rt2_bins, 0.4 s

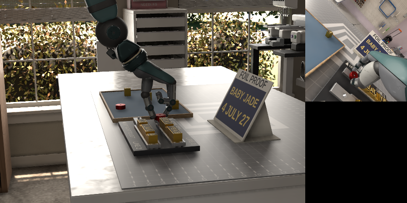R 83 -604 46, 0 0 -100, 1 -100 0, 10, tips 7 28 124, 19 62 125, 6 44 70. Base. Camera -1125 -362 348, 96 -18 -22, -19 -98 -2

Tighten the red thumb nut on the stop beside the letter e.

0 128 128 128 128 128 128 205 124 112 131 127 144 132 128 128 128 128 128 128
